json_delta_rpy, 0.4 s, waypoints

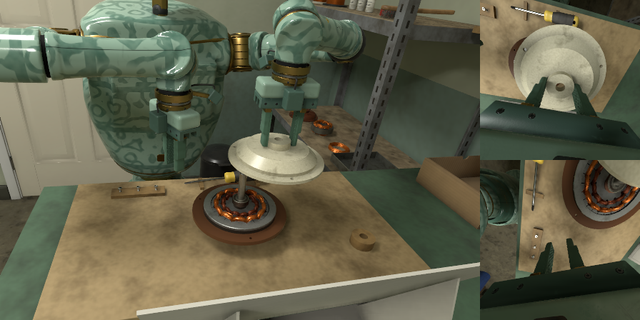R 423 -47 133, 0 0 -100, 96 29 0, 26. L 508 144 201, -1 1 -100, 21 98 0, 50. Base. Camera 997 -196 471, -77 41 -48, 42 90 9

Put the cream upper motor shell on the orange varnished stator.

{"right": {"position": {"x": -54.6, "y": -66.8, "z": -33.6}, "rotation": {"roll": 0.1, "pitch": 0.2, "yaw": -35.0}, "grip": 0.21}, "left": {"position": {"x": 11.1, "y": -71.9, "z": -13.8}, "rotation": {"roll": -0.1, "pitch": -0.3, "yaw": -0.1}, "grip": 0.36}}
